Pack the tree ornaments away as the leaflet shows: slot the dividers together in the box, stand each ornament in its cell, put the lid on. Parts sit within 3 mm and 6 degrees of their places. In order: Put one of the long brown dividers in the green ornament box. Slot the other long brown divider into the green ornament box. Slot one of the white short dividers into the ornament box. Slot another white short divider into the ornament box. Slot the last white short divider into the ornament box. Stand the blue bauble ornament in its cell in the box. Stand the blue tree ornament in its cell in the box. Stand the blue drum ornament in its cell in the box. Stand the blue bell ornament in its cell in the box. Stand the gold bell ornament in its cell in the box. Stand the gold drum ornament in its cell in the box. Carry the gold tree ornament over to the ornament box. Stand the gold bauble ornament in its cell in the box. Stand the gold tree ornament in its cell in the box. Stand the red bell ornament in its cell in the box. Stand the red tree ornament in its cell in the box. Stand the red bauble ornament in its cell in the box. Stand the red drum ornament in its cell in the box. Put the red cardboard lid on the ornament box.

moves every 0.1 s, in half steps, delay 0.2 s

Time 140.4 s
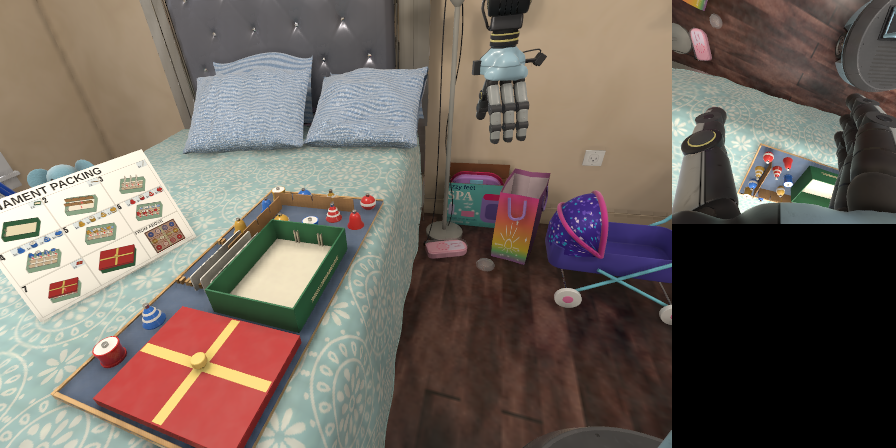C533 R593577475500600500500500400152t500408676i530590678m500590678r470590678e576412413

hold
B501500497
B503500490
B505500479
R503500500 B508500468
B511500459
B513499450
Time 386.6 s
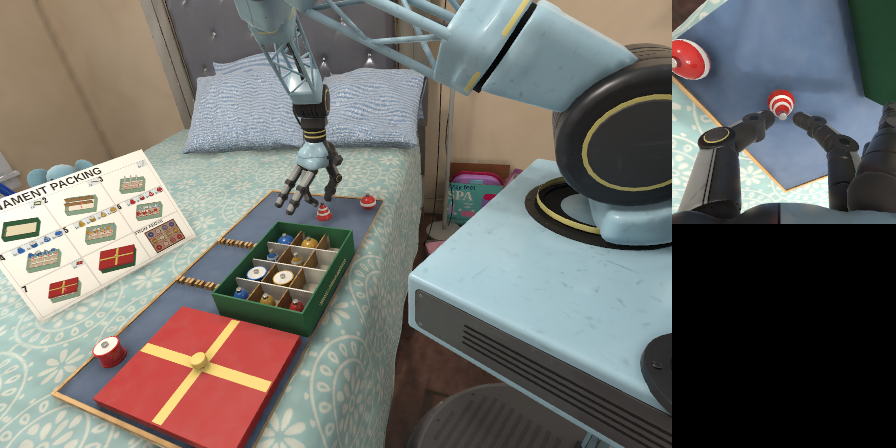C533 R475623481495600496421493439023t500476675i530624657m500522678r470625657e475480396

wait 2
Rt500501500m500498500
Rt500504500m500495500
Rm500495500
Rt500504501m500495500
Rt500504501m500495500
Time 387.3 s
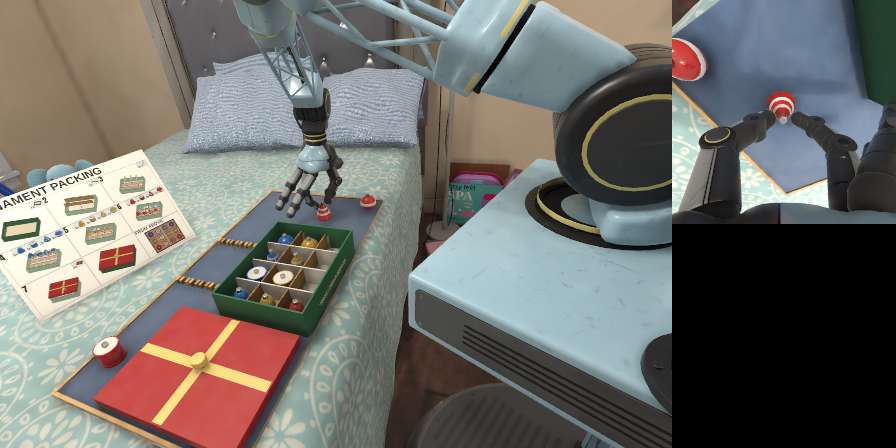C533 R475625481494600496421493439018t500478675i530624657m500519678r470625657e475481397

Rt500505500m500495500
Rt500506500m500495500
Rt500501499m500498499
Rt500503498i500498501m500494497r500498502
Rt500506497i500493506m500489495r500493506
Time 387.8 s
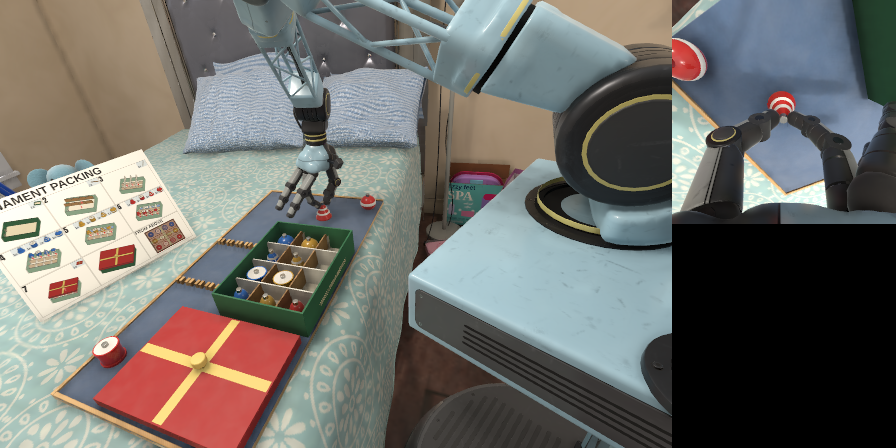C533 R475625481494600496421493439008t500482677i530624657m500514679r470625657e475481397

Rt500508497i500492506m500488495r500493506
Ri500492506r500492506
Ri500492506r500492506
Ri500492505r500492506
R500498500i500492505r500492505
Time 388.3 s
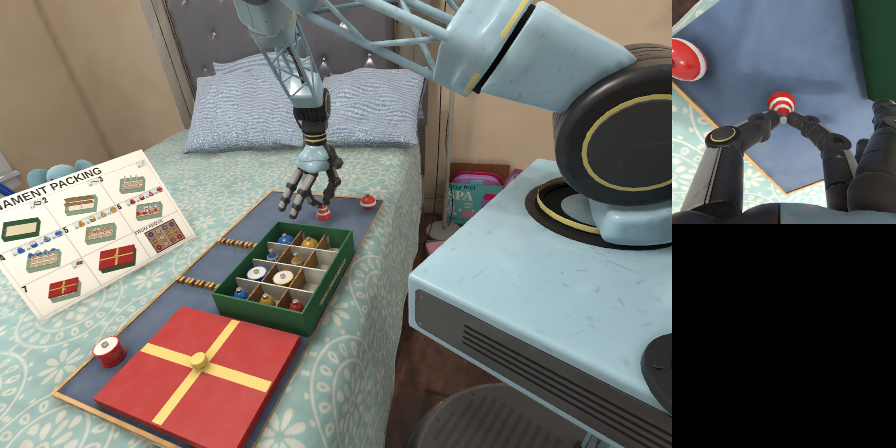C533 R475625481494600496421493439006t500483676i530615664m500513678r470616664e475481397

Ri500492505r500492505
R500496500i500492505r500492505
R500494500i500492504r500492505
R500492500i500492504r500492504
R500494500i500493504r500495502
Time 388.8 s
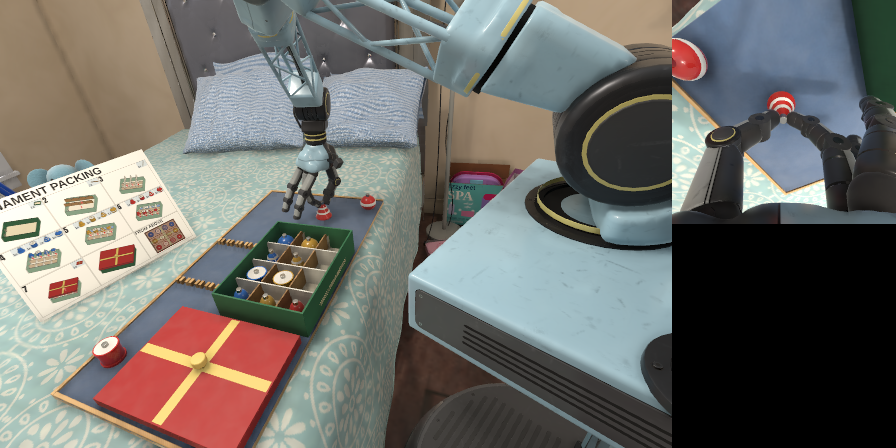C533 R475624481494600496421493439006t500483676i530603672m500513678r470604672e475481396

hold
Rr500497501
hold
R500496500
R500484500
R500466500
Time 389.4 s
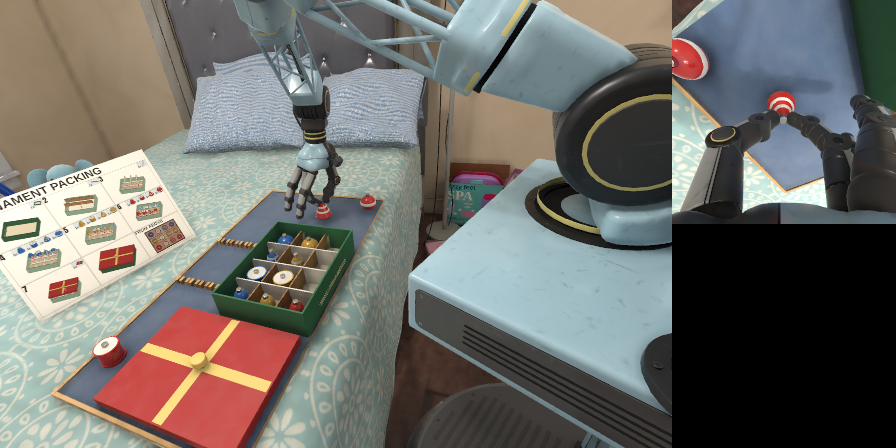C533 R475623481494600496421493439006t500483676i530595677m500513678r470596676e475480396

R500442500500498500500
R500428498500492500500
R502426486498480500500
R502436470498470500500
R501460440498468500500e523442461
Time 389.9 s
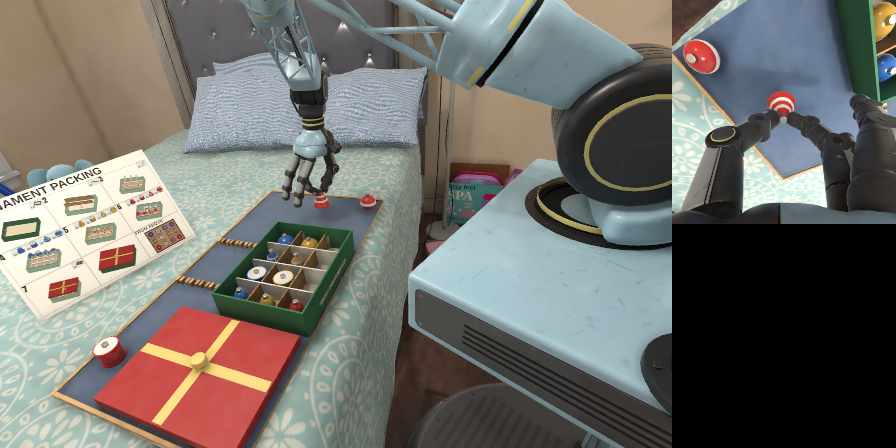C533 R475612481494600496423493437006t500483676i530595677m500513678r470595676e477473392

R505482414498468500500e520444452
R504494402500466500500
R505498398498466500500
R505500398498466500500
R504500400498466500500
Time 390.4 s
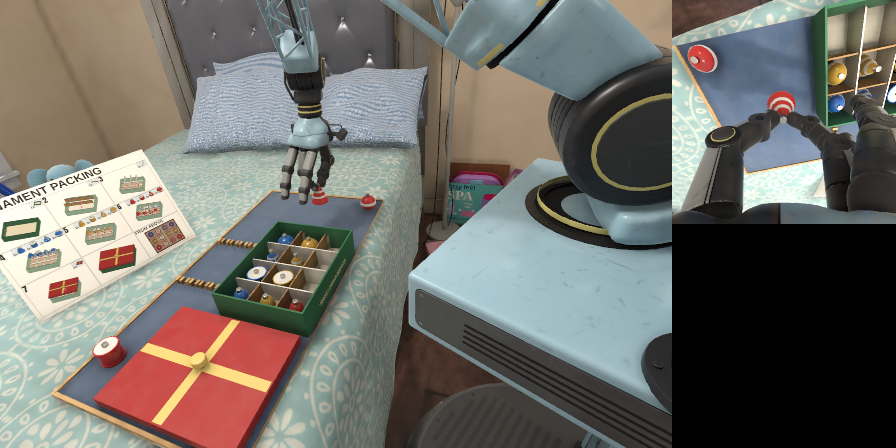C533 R476603464495600494445492417006t500483676i530595677m500513678r470595676e483458380

R504500400498468500500
R504500400498468500500
R504500400498468500500
R504500402496468500500
R503506412496472500500
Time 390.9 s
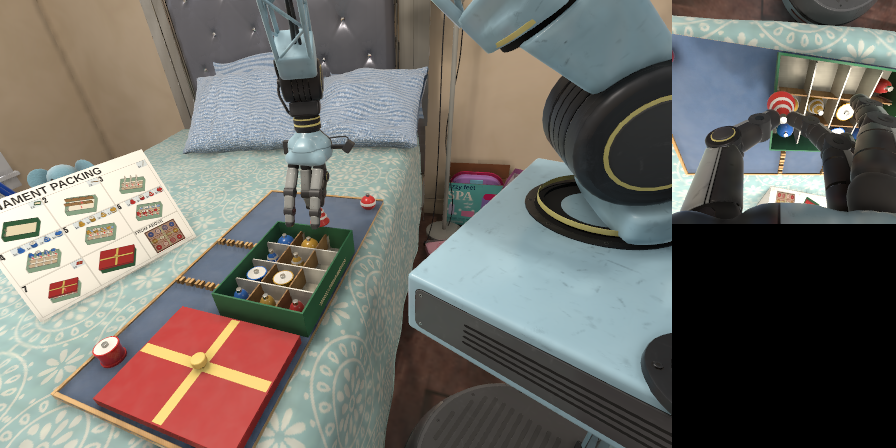C533 R477603436497600492474492404006t500483676i530595677m500513678r470595676e489447366

R503510426498476498500
R502512448498480498500
R502512470498486500500
R501508488
hold
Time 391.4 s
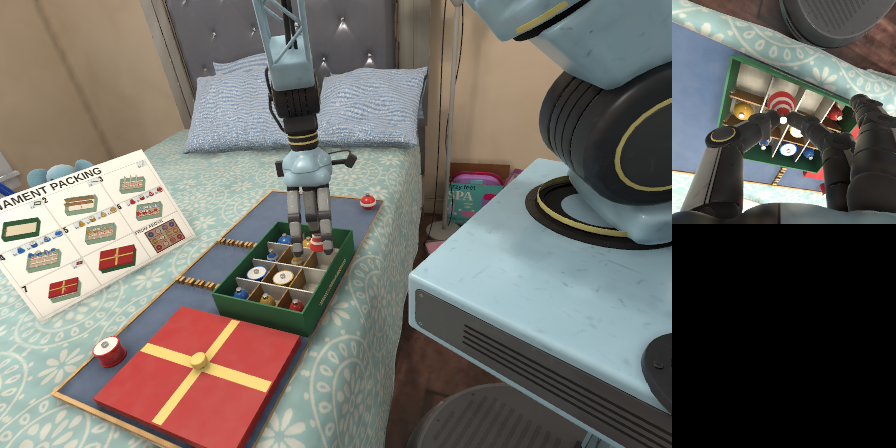C533 R477605414500600491499491400006t500483676i530595677m500513678r470595676e493441357

hold
hold
hold
hold
R502520500504500500500
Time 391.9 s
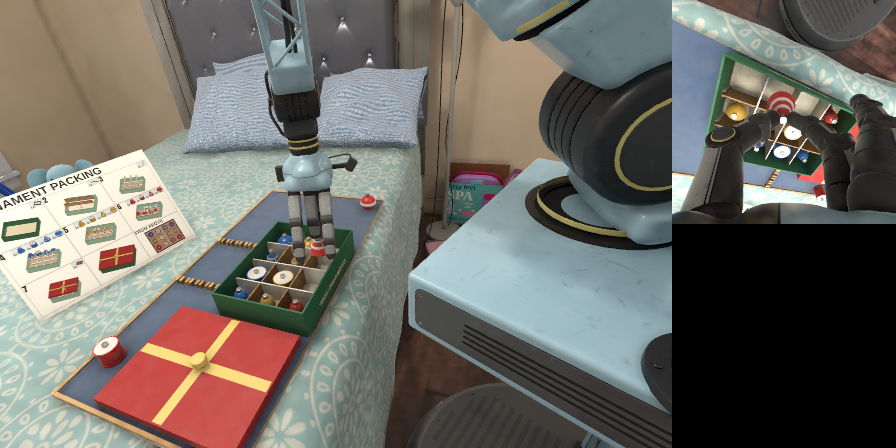C533 R478606412500599490501490401006t500483676i530595677m500513678r470595676e493441357

R504544499508500501500e484516518
R504562499e476528531
R502566498e471536539
R500554500e475532535
R500536500e485520526
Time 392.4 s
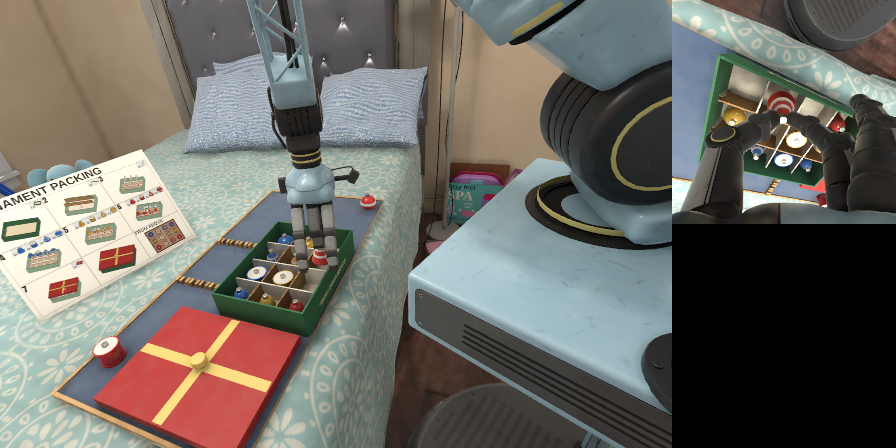C533 R478614412500600493501493400006t500483676i530595677m500513678r470595676e490445361

R500522498e492512519
R500514500
R500508500
hold
hold
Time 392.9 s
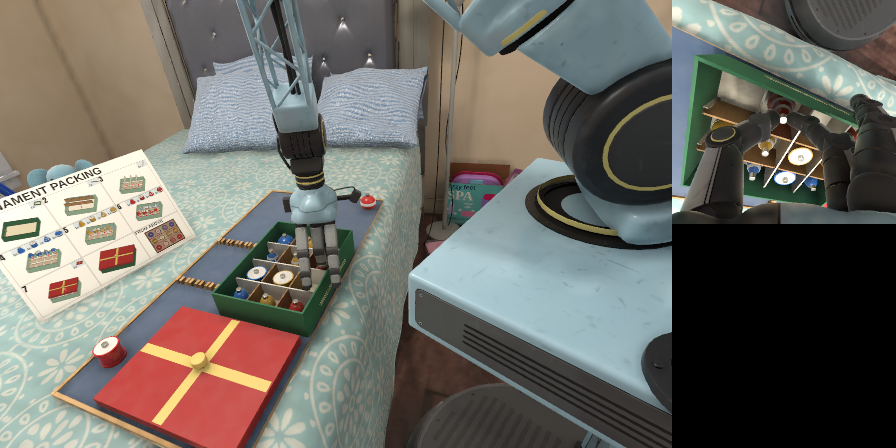C533 R478624412500600493501493400006t500483676i530595677m500513678r470595676e485451367

hold
Rt500504499m500494498
Rt500501500m500499500
Rt500499500m500501500
hold
Rt500499499m500501499
Rt500499500
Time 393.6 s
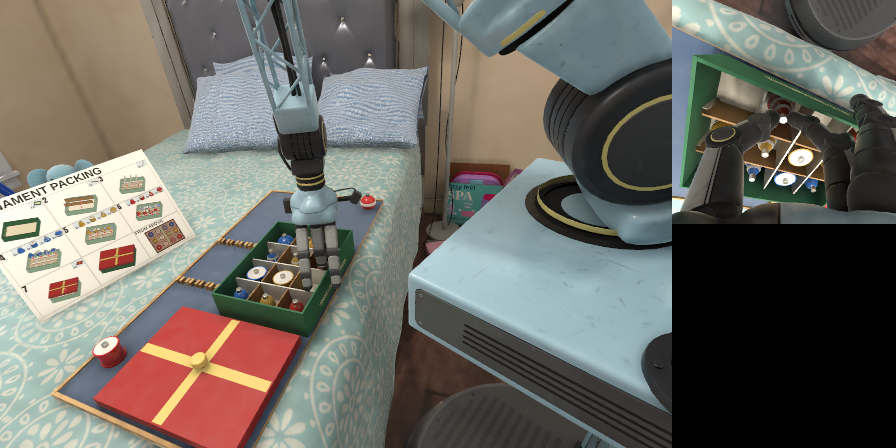C533 R478624412500600493501493400009t500482676i530595677m500514678r470595676e485451368

Rt500498500m500502500
Rm500501500
Rt500499500i500504498m500501500r500504498
R500498500i500517491m500502500r500515492
Ri500522486r500520488
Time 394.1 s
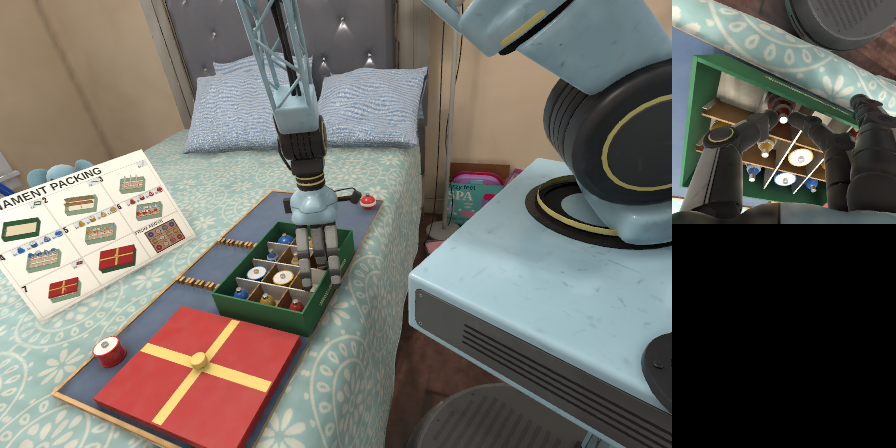C533 R478624412500600493501493400012t500480676i530595677m500516678r470595676e485451368

R500496500i500520486r500519488
R500482500500498500500i500513490r500515489
R500458500500494500500i500509493
R508450515500486500500r500506495
R519460545502476500500
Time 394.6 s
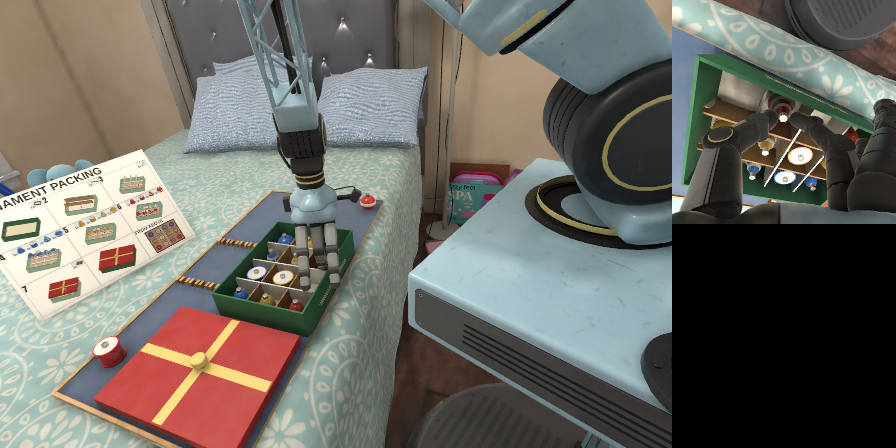C533 R478622412500600493502493400014t500480676i530619661m500518678r470619662e486450366

R529478572502468498500i500502499
R535492589500466498500
R539500593500466500500
R540500598502466502500
R542500598502466500500i500501499
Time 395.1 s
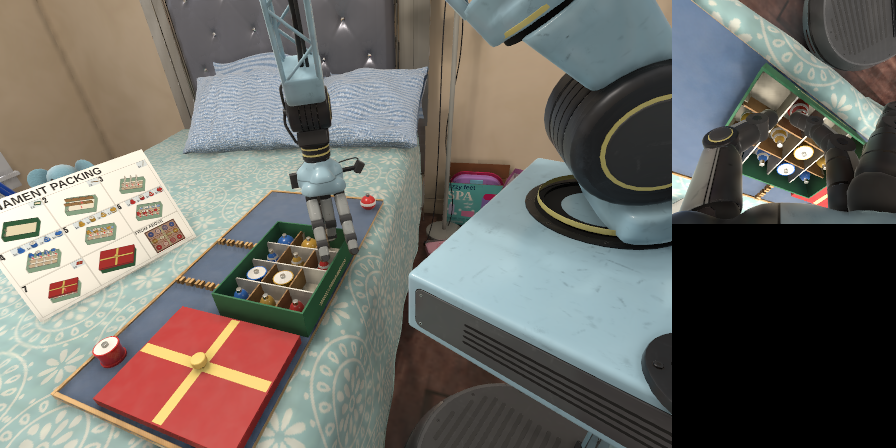C533 R484614426502600494525494403015t500480676i530625657m500518678r470624657e491446371

R540500598502466500500e525512572
R538500597502466500500
R542498598504466502500
R540500598504464502500
R540502598502464500500
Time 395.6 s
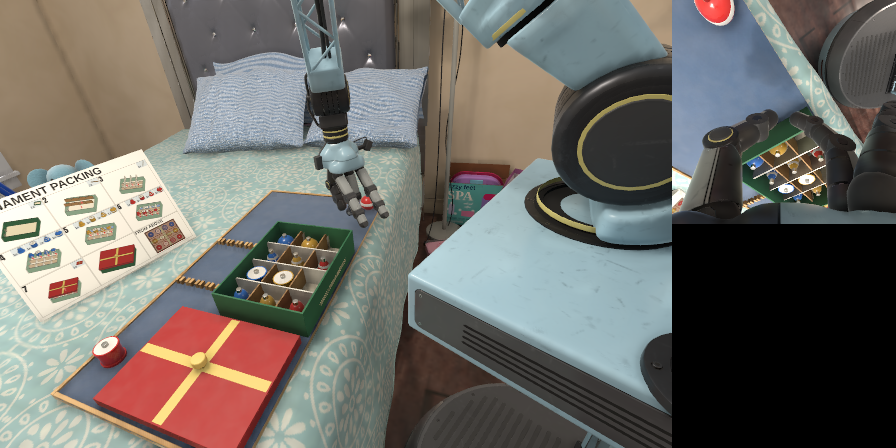C533 R495614452503600495555495417015t500480676i530623658m500518678r470624657e497449391

R540504596502466500500e521526559
R539506595502468502500e515532556
R534512583502472502500
R525520560502476502500e511528544
R514518532502484502500e503520527
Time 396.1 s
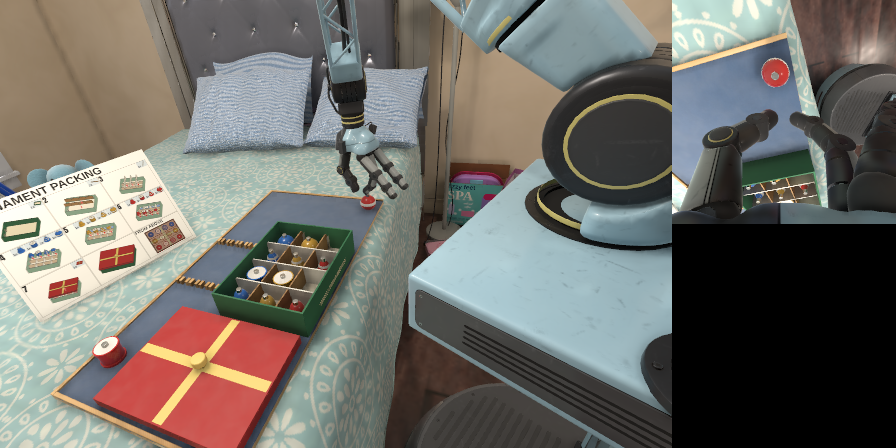C533 R506614479503600497580496440015t500480676i530623658m500518678r470624657e504456408

R504508513502492500500
hold
hold
R500500500
R502510500t500496500m500504500
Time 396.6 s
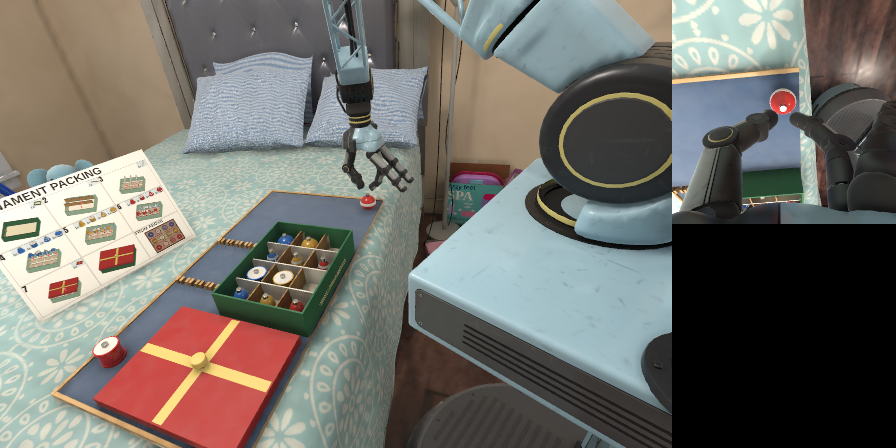C533 R510618488502600498587497451015t500480676i530623658m500518678r470624657e505461414

R502526500t500495500m500505500
R502534500
R502534500
R500524500
hold
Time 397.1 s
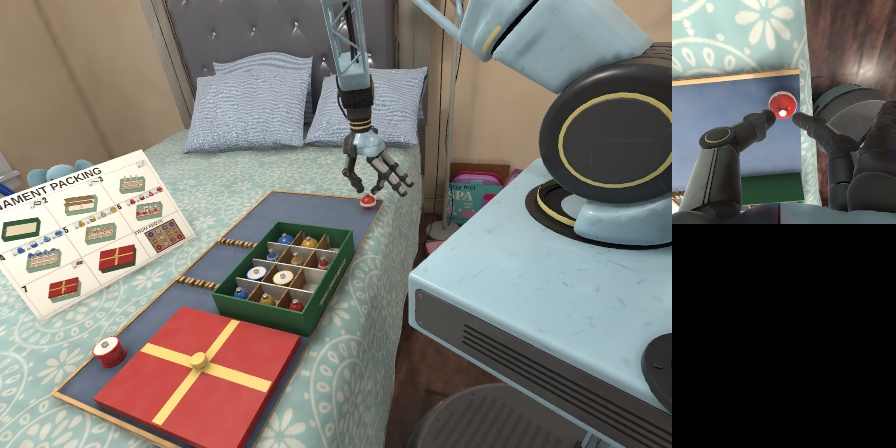C533 R510622488502600498587497451023t500476676i530623658m500522678r470624657e504463417

hold
hold
Rt500504500m500497500
Rt500505500m500496500
Rt500505500m500496500
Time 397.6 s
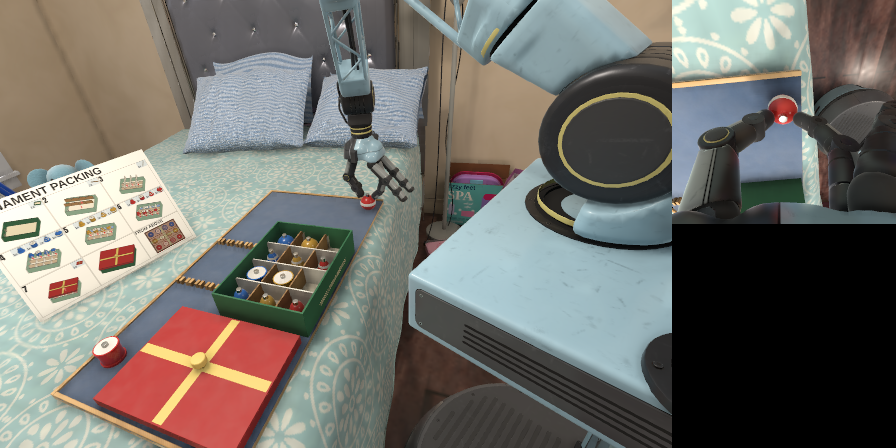C533 R510625488502600498587497451024t500475676i530623658m500523678r470624657e504465418

Rt500505500m500496500
Rt500505500m500496500
Rt500505500m500501500
R500502500t500505500m500501500
Rt500506500
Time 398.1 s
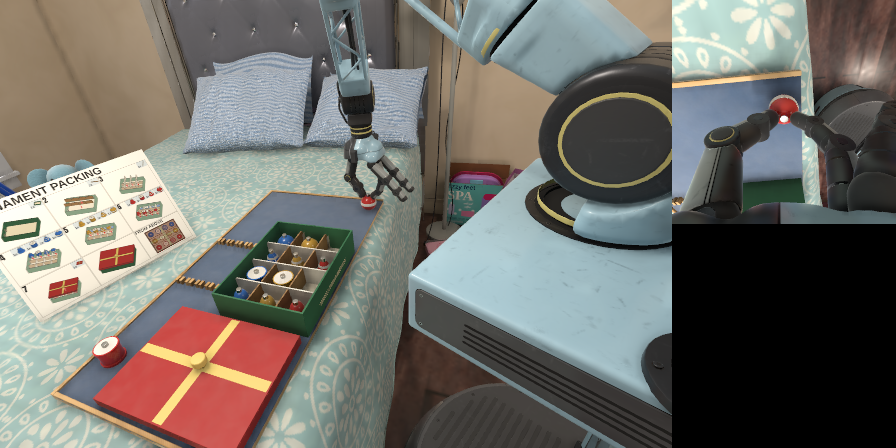C533 R510625488502600498587497451014t500481676i530623658m500519678r470624657e504465418

Rt500506500
Rt500506500
Rt500502499m500497499
Rt500505497i500500499m500492497r500498502
Rt500506497i500497502m500490497r500493506
Ri500496504
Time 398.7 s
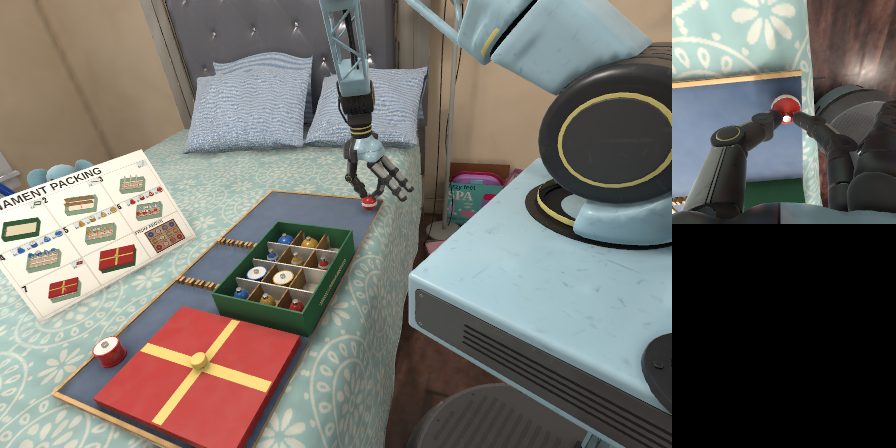C533 R510625488502600499587497451013t500486677i530623658m500522679r470624657e504465418

Ri500497502m500489497r500492506
Rt500506497i500497502m500488496r500492506
Rt500507497i500494504m500487495r500492506
R500500500t500508497i500492505m500486495r500492505
Ri500492505r500492505
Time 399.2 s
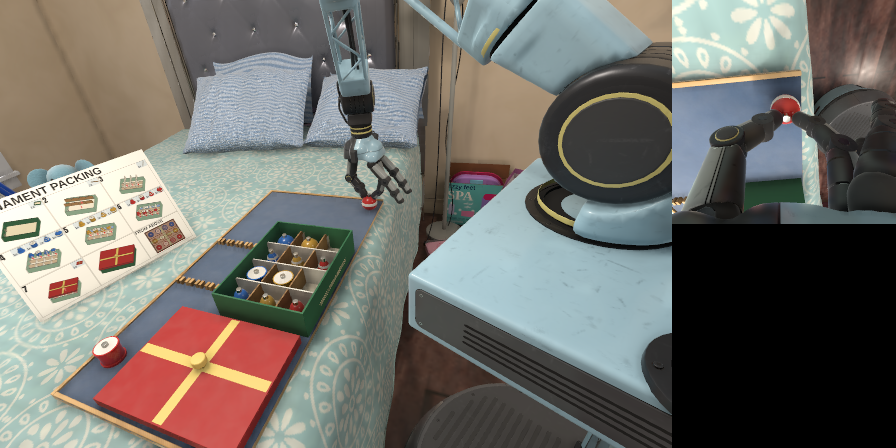C533 R510625488502600498587497451011t500487676i530615665m500521679r470613666e504465418

R500498500i500492505r500492505
R500498500i500492505r500492505
R500496500t500504499i500492504m500493498r500495503
R500496500i500498501r500500499
R500496500t500504498i500502499r500503498
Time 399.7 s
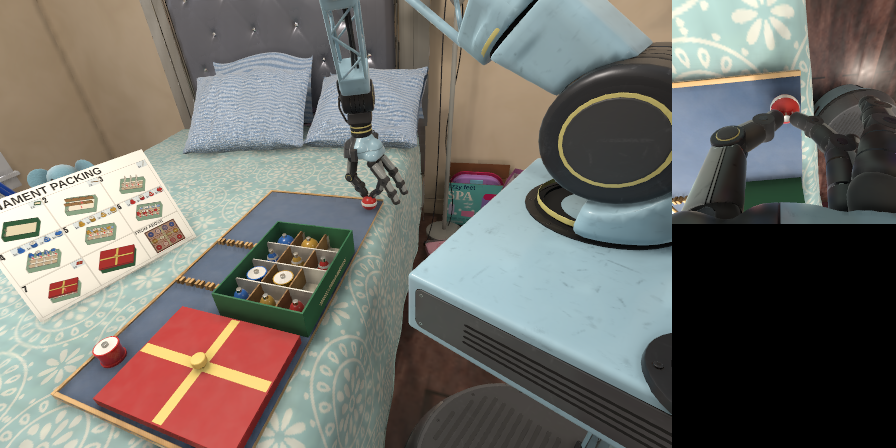C533 R510624488503600498587497451006t500488675i530603673m500518677r470601674e504465418

Rt500506497i500502499m500491497r500502498
Rt500507497i500499500m500490496r500499500
Ri500497501m500488496r500496502
R500490500t500507497i500496502r500495502
R500472500i500496502r500495502
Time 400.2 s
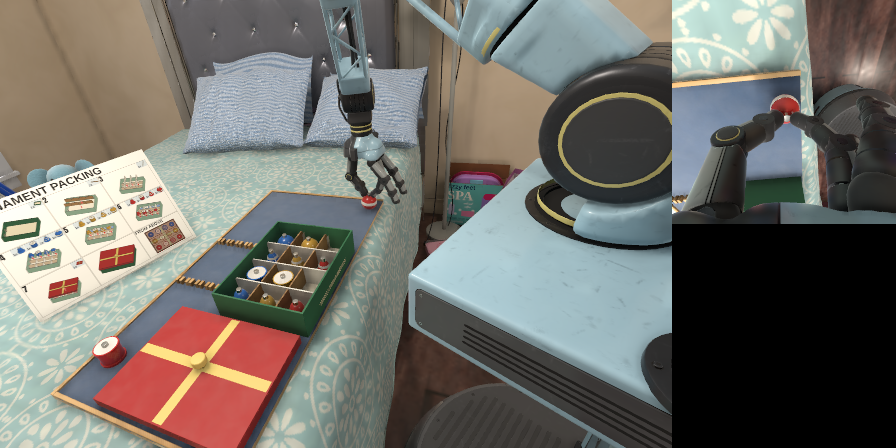C533 R510624488502600498587497451006t500488675i530601673m500518678r470601673e504465417

R500448500500498500500
R500424500500492500500i500497501m500489496r500498501
R497418490498482498500e496458449
R488430470499470496500e483464439
R476456449499464496500e472472432
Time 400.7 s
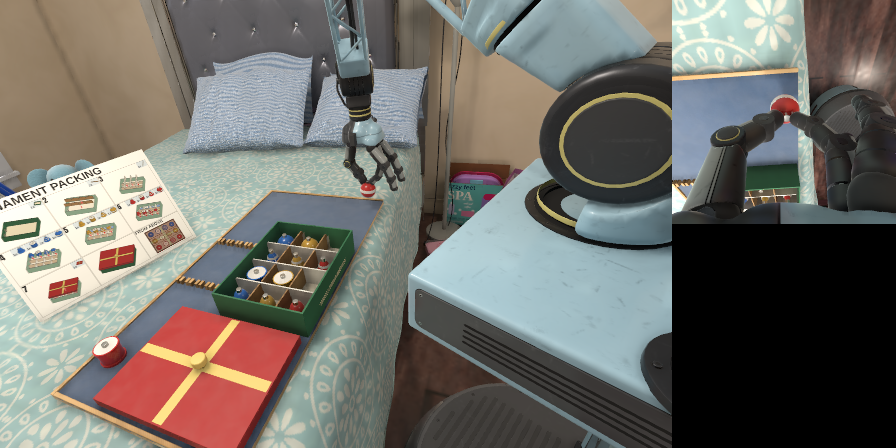C533 R510611488502600499589498454006t500488675i530596676m500518678r470596675e506458412

R468478430499466496500e472476432
R463494413499466496500
R458498404499464494500
R458500400499464494500
R456500400499462494500
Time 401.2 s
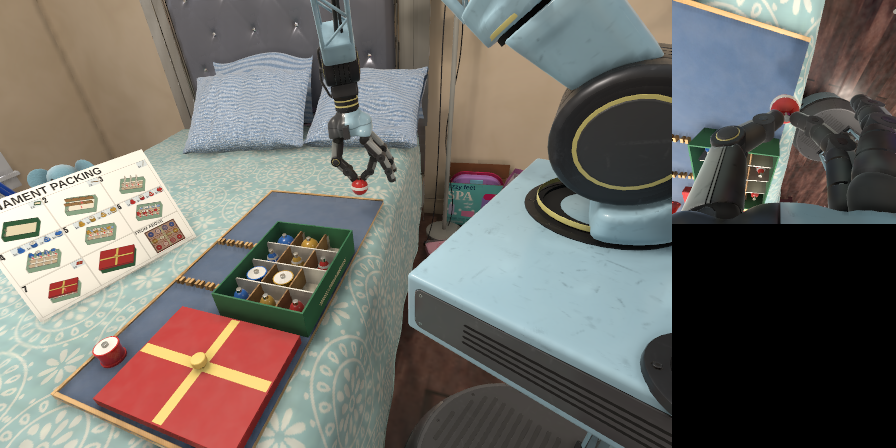C533 R502602470506600499599494485006t500488675i530595676m500518678r470595676e501449395

R456500400499462496500
R456500398499462496500
R458502402499464496500
R461508410500468496500e479494429
R469512426500474496500e468506430
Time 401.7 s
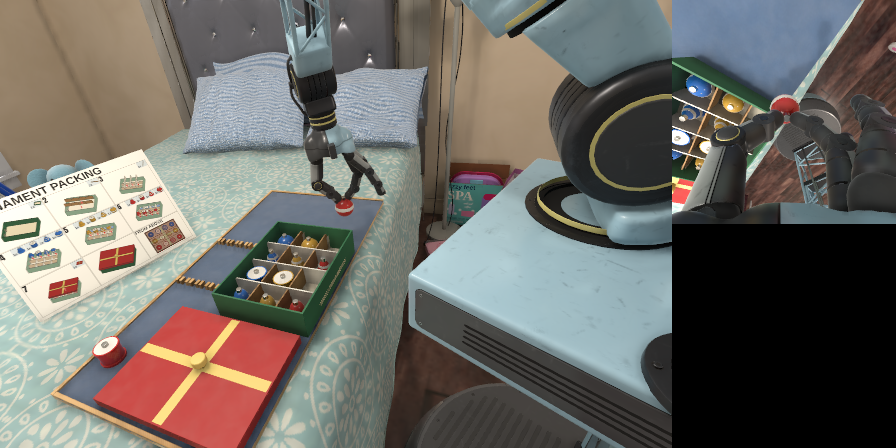C533 R490603443510599502597489521006t500488675i530595676m500518678r470595676e499442376

R478514451500480498500e474510450
R489512474498486498500e483508476
R497506490e493504491
Re498500498
R500500500500500502500
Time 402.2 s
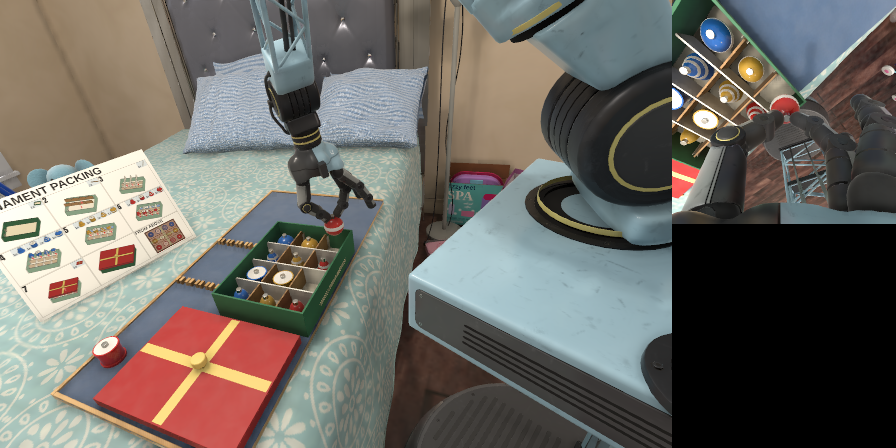C533 R484605429512599505591487540006t500488675i530595676m500518678r470595676e493442362

R500500502
hold
R500506500
R498522500499500506500e488512513
R496542500497500508500e483520526
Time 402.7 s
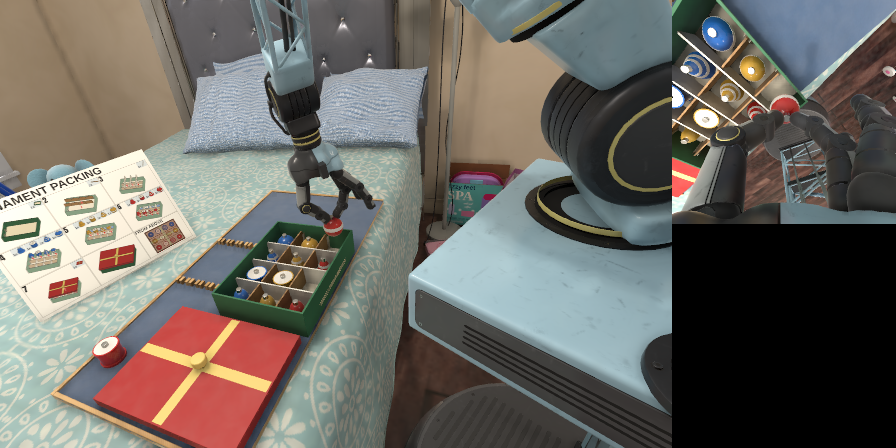C533 R484606428512599505591487540006t500488675i530595676m500518678r470595676e493442362

R498560500e477532541
R500566500500500502500e474536543
R500552500
R500534500
R500522500
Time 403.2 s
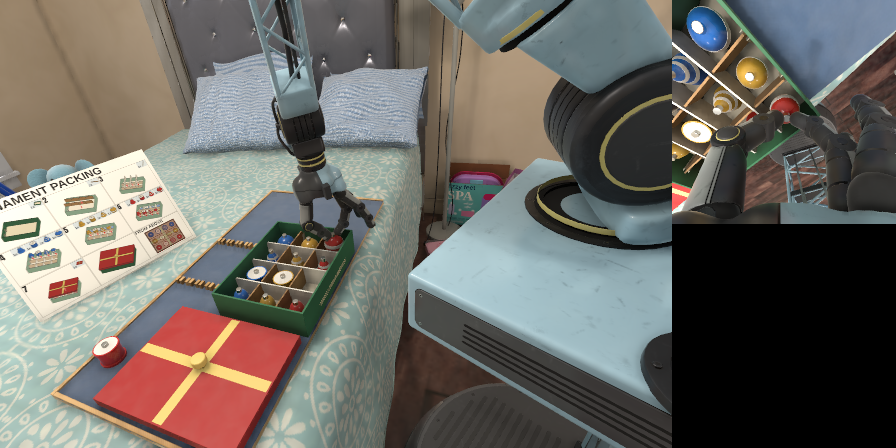C533 R483619428509600504591491540006t500488675i530595676m500518678r470595676e487449369

R500514500
R500506500
hold
hold
Rt500504499m500493498
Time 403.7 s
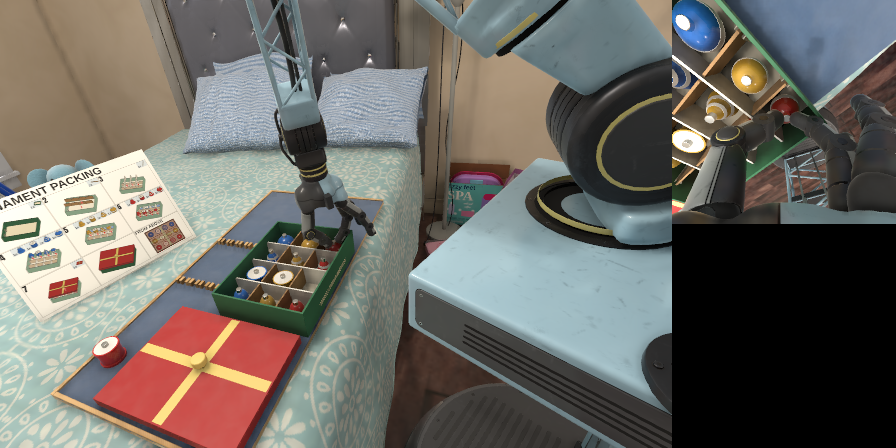C533 R483624428508600504591491540009t500487676i530595676m500519678r470595676e485452373

Rt500501500m500498500
Rt500499500m500501500
R500500500
Rt500499500m500501500
Rt500499500m500501500
Rt500498500i500502499m500502500r500502499
Rt500497500
Rm500500499
Rt500499500
hold
Rt500499500i500508496m500500501r500508496
R500498500t500496500i500515492r500518490
Ri500515491m500499501r500518489
R500488500i500514491r500515491
R500464500i500511492m500498500r500510493
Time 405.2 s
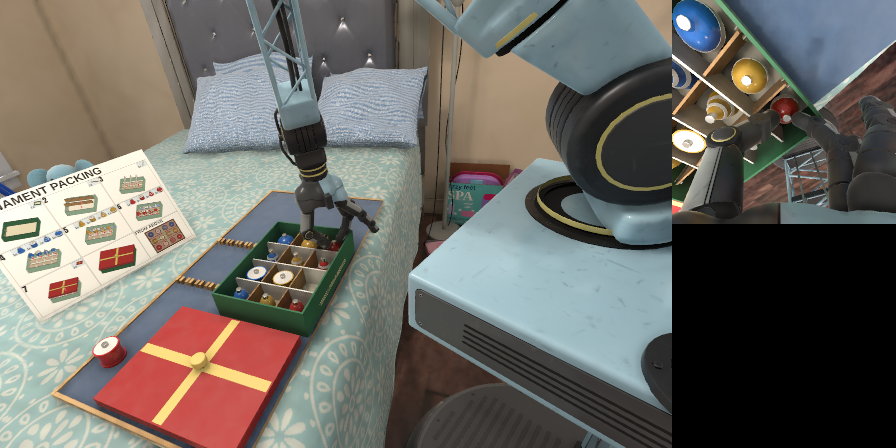C533 R483624428508600504591491540015t500482676i530607670m500521678r470609669e486452373

R491448493i500509493m500498500r500507494
R459456475500500498500i500507494r500504496
R427474459500500496500i500505496r500503497
R410490448502500496500r500503498
R408498446502500496500
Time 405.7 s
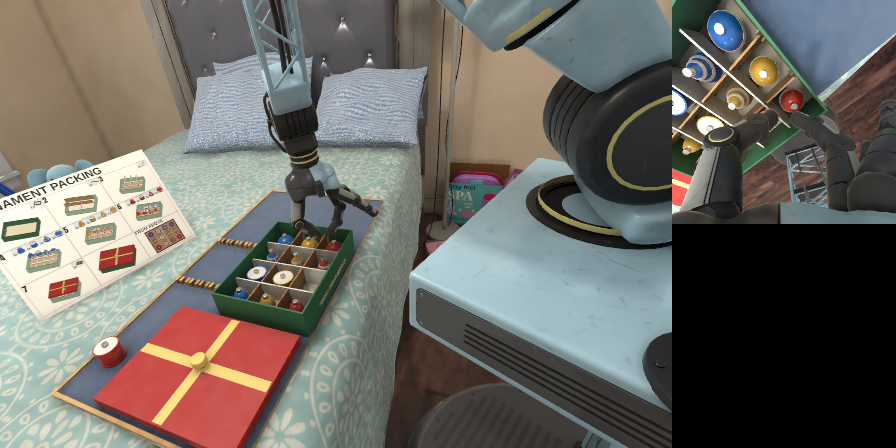C533 R477614425508600504591491540014t500480676i530622659m500518678r470622658e487448365

R408500446500500496500
R406502448
R408502448500500498500
R408500448502500498500
R408500446502500498500
